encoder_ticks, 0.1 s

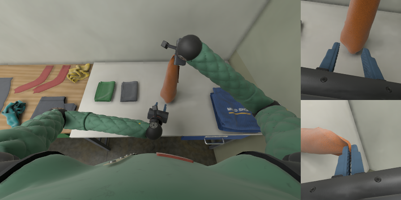R joints 40 38 -46 136 22 -102 -26, 672 -141 1248, 71 0 -71, 70 -10 70, 4. L joints 38 30 -97 128 -33 -86 85, 497 -67 1012, 89 -24 -38, -26 -97 0, 44. Torso joints 930. Base. Head 0 58. Camera 131 -2 1674, 52 0 -85, 0 -100 0
2505,2483,1528,3590,2298,891,1756,4,2482,2390,944,3510,1667,1068,3011,44,930,0,0,2048,2048,2708

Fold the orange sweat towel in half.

2493,2460,1560,3589,2293,871,1824,6,2484,2395,943,3515,1664,1072,3008,44,930,0,0,2048,2049,2708
